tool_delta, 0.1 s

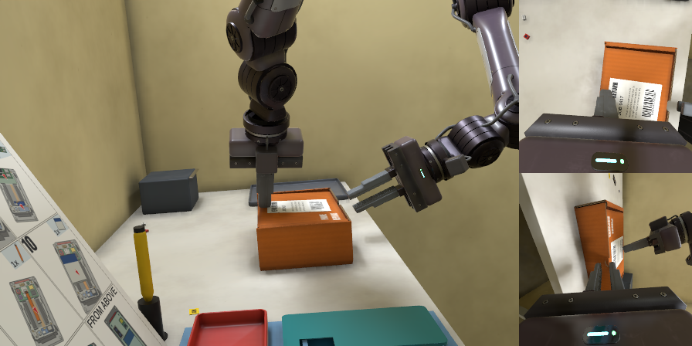R 144 211 802, -92 38 0, -38 -92 0, 14. L -8 198 806, -9 92 38, 100 8 3, 0. Base. Camera 278, -2 19 98, 100 8 0

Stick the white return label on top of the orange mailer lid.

R499489514500500500500 L499502502500500500501 B500500500
